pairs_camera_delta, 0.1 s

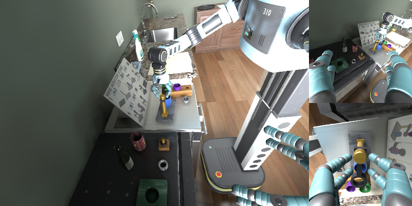R 46 -53 783, 14 72 67, -97 -4 25, 34, tips 18 -25 131, 19 25 131, -19 24 131, -19 -24 131. L 187 109 253, -57 -13 81, 67 -64 37, 112, tips 19 66 131, 19 -66 131, -19 -66 131, -19 66 131. Base. Camera 677, -15 -72 -67

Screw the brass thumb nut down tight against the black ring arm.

R: position x=-11 y=+1 z=+1 rotation rx=-5.2 ry=-25.7 rz=-23.9 grip=-1 thumb thumb_x=+0 thumb_y=+0 thumb_z=+0 index index_x=+0 index_y=+0 index_z=+0 middle middle_x=+0 middle_y=+0 middle_z=+0 ring ring_x=+0 ring_y=+0 ring_z=+0 | L: position x=+0 y=+0 z=+0 rotation rx=-0.1 ry=+0.0 rz=+0.0 | base forward=+0 left=+0 turn_left=+0.0
